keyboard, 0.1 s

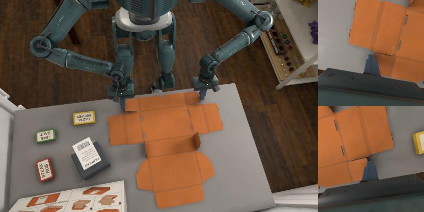R -88 1005 408, 5 94 -34, -99 0 -14, 0. L 298 1005 468, 8 94 -34, -98 2 -18, 0. Base. Camera 1035, 8 92 38, 100 -8 0

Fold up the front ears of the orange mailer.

R> d4 r6 w1 L> a3 r7 s1
